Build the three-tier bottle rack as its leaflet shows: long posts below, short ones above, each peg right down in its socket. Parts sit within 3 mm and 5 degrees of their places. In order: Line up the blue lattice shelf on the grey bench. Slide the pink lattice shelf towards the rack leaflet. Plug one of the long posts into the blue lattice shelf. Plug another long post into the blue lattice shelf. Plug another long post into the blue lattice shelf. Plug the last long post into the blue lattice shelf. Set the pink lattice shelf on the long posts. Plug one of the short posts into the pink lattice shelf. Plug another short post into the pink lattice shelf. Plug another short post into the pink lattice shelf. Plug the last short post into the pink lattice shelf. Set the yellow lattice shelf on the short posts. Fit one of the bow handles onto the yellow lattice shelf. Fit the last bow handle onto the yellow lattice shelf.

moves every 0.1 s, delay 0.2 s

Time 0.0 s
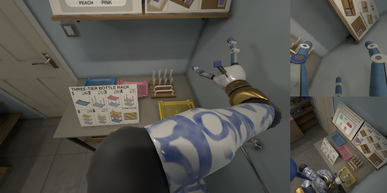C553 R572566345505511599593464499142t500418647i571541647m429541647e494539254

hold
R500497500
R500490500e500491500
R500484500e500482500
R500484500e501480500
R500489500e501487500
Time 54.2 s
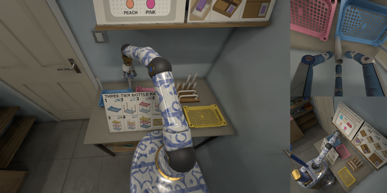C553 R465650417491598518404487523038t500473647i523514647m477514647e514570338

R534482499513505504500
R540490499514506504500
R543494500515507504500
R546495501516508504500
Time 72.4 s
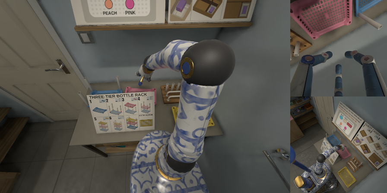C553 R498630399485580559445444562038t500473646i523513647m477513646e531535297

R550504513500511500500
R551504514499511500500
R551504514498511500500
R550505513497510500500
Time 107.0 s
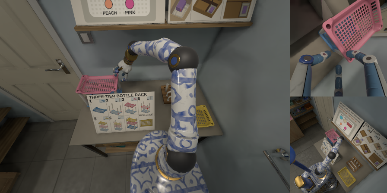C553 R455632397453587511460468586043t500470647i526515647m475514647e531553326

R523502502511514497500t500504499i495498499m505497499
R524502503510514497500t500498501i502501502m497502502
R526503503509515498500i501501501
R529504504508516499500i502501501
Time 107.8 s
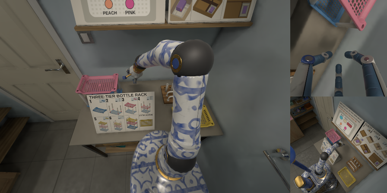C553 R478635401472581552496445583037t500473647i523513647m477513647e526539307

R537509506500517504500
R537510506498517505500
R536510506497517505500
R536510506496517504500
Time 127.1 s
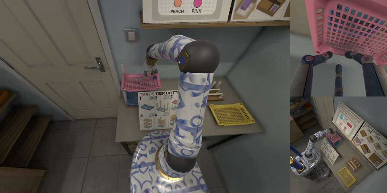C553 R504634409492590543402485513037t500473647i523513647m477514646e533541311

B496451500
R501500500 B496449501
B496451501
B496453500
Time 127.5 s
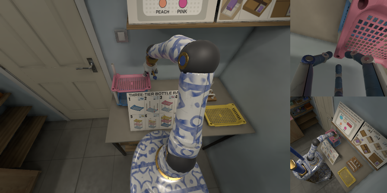C553 R504634409492590543402485513037t500473647i523513647m477514646e533541311

B496458500
B497465500
B498474500
B499483500
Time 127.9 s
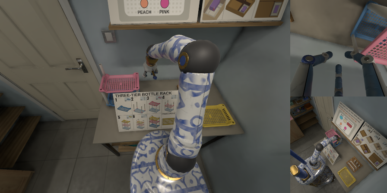C553 R504634408492590543402485513037t500473647i523513647m477514646e535541311

B500493500
hold
hold
hold
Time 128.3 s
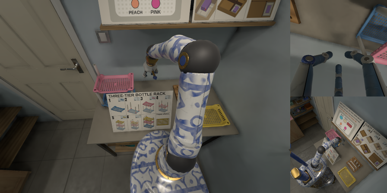C553 R504634409492590543402485513037t500473647i523513647m477514646e533541311

hold
hold
R503501501
R525507507499503499500
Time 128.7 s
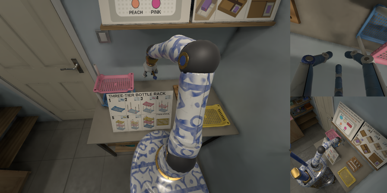C553 R504634409492590543402485513037t500473647i523513647m477514646e533541311

R574520518496509498500e517511516
R629534521493515497500e531520525
R663543508491518496500e542527527
R657541489492516496500e543527521
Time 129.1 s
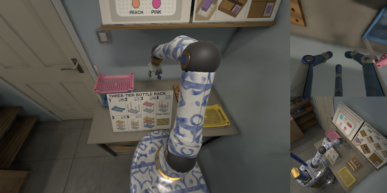C553 R519638412496591541403487520037t500473647i523513647m477514646e537544315

R614528481495511496500e532520512
R558514486e515510505
R518504494500502498500e503502501
hold
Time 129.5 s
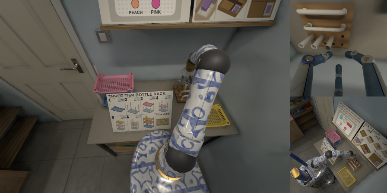C553 R582654410509595529409496542037t500473647i523513647m477514646e554555324

R500499500
hold
hold
R501505505497500501500
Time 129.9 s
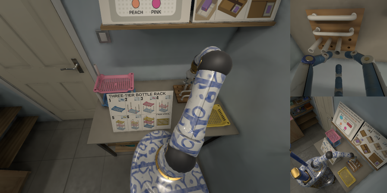C553 R587655409511595529410497543037t500473647i523513647m477514646e555555324

R503510511494500502500
R505513513493500502500
R504511510494500502500
R502506506
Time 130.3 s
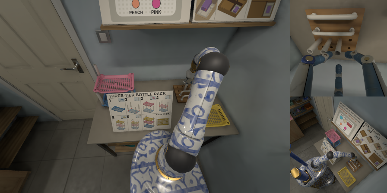C553 R588658411510596525410498543037t500473647i523513647m477514646e556559328

hold
R500500500500499500500
hold
R500500500500500500500
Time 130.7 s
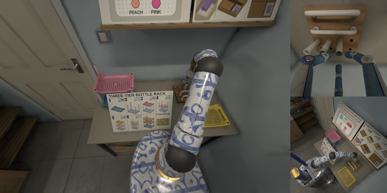C553 R589661414508598519410499544037t500473647i523513647m477514646e558565332

R500501499
R500510499
R500520500
R501527500
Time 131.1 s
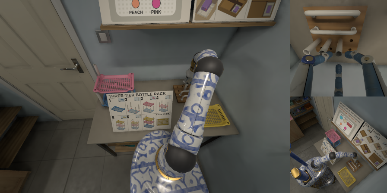C553 R589661414508598519410499543037t500473647i523513647m477514646e558565332

R501530499
R501530499
R501530499t500503500i498499500m502499500
R500527499t500505500i496498500m504498500
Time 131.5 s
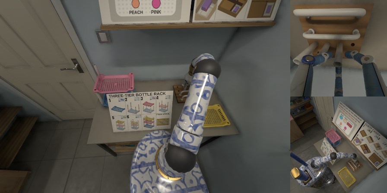C553 R589672414508598519410499543037t500473647i523513647m477514646e559570335

R500522499t500505500m504498500
R500513500t500505500i496497500m504498500
Rt500505500i496497500m504497500
Rt500505500i496497500m504497500
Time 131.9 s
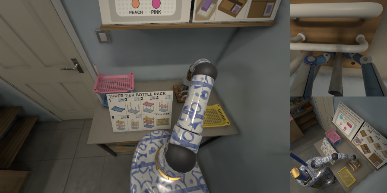C553 R589684413508598519410499543030t500478647i520512647m480512646e561576338

Rt500505500i495498500m504497500
Rt500505500i495498500m504498500
Rt500500499i500500499m504498500
Rt500502499i498498499m501500500
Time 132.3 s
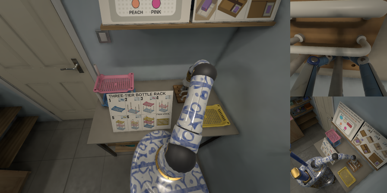C553 R589685413508598519410499543020t500483647i516509647m484509647e561577338

Rt500507497i491494496m507496496
Rt500511495i486492493m511494493
hold
R500498500
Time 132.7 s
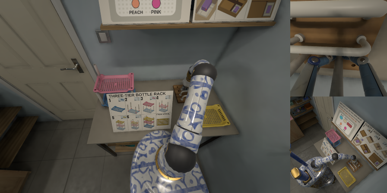C553 R589685413508598519410499543017t500485647i515509647m486508647e561577338

R500489500t500509496i487492493m510494495
R500479500
R500469500
R500461498501500500500
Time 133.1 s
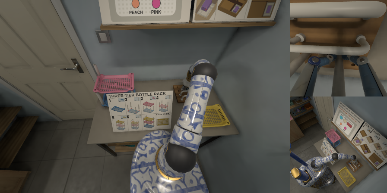C553 R589683413508598519410499543015t500486646i515509647m486508646e561576337

R496458492505500498500i487491493m511494494
R490460487510499496500
R477467488514497495500i488492493m511495495
R464473491515494495500
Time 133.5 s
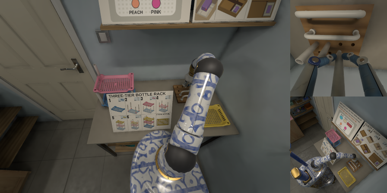C553 R589667412509597523410498543015t500486646i515509647m486507646e558565331

R456477495513492496500
R453479497512491497500
R451481498511491498500
R450481498510490498500
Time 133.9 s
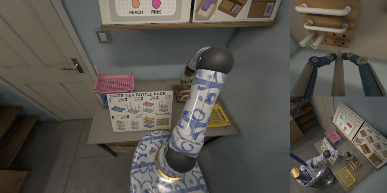C553 R575654409513589544406497535015t500486646i515509647m486508646e549548318

R450482499507490498500
R451484499505490499500
R450485500503490500500
R450485500501490500500
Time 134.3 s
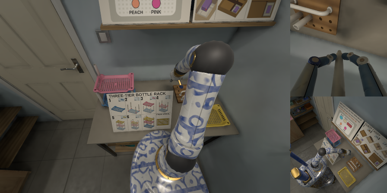C553 R552645408509581559402496520015t500486646i515509647m486508646e539541310

R449485500500489500500
R449485499499489501500
R449485500498489501500i487491493
R449487500496490500500m511495494e485499498
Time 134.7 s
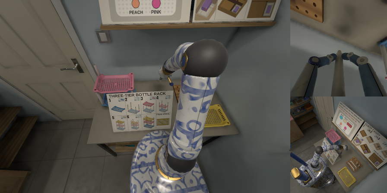C553 R530638408500579562400496505015t500486646i515509647m486508646e532538305

R449488500494490499500m511495495e483502502
R448489500491489498500e487505507
R449490501488489497500m510495495e488508514
R449491502486490496500i486491492m511495494e486512521
